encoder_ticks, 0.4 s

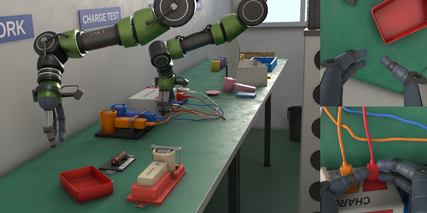R joints -17 2 71 -35 -86 -67, 431 -168 840, 0 6 -100, -1 100 6, 11, tips 0 -15 127, 12 13 130, -12 13 130. L joints 14 20 59 -40 -86 -79, 534 409 917, -1 -1 -100, -34 94 0, 24, tips 0 21 146, 12 -20 146, -12 -21 147. Torso joints 835. Base. Camera -116 1325 1263, 35 -90 -24, -94 -35 -5
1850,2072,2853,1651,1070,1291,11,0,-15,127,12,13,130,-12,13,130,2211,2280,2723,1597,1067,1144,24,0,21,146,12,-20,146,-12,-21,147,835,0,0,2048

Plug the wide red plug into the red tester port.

1859,2100,2824,1648,1079,1289,0,0,-1,119,12,1,124,-12,1,123,2210,2286,2713,1596,1069,1147,25,0,21,146,12,-19,147,-12,-20,147,835,0,0,2048
